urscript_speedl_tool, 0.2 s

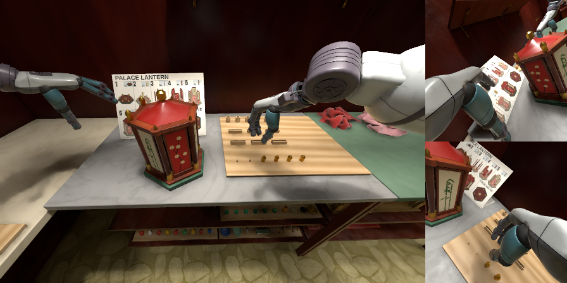R 167 291 400, -1 100 1, -37 -1 93, 24, tips 22 36 153, 34 80 155, 9 80 154. L -409 226 449, 24 94 26, -65 35 -68, 119, tips 22 14 152, 30 -130 154, 6 -130 154. Base. Head -1 39. Camera 432, 0 63 78, 100 0 0

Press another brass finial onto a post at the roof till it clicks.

speedl(in_tool([-0.108, -0.055, 0.173, 0.02, -0.01, 0.00]), a=5) # right
rq_move(203) # right
set_thumb([0.000, 0.000, 0.000]) # right
set_index([0.000, 0.000, 0.000]) # right
set_middle([0.000, 0.000, 0.000]) # right
speedl(in_tool([0.000, 0.000, 0.000, 0.00, 0.00, 0.00]), a=5) # left
rq_move(0) # left
set_thumb([0.000, 0.000, 0.000]) # left
set_index([0.000, 0.000, 0.000]) # left
set_middle([0.000, 0.000, 0.000]) # left
set_base([0.000, 0.000, 0.00])
set_head([0.00, 0.00])
